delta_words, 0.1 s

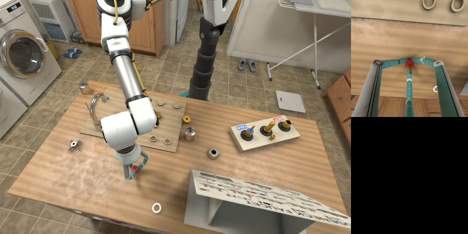R -126 674 234, 0 100 0, 80 0 -61, 15, tips 0 -13 199, 11 7 200, -13 7 199. Base. Camera 698, 4 81 59, 100 -5 0

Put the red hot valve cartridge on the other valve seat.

R right 0 close 14t500515495i480488491m520489492 B500500500
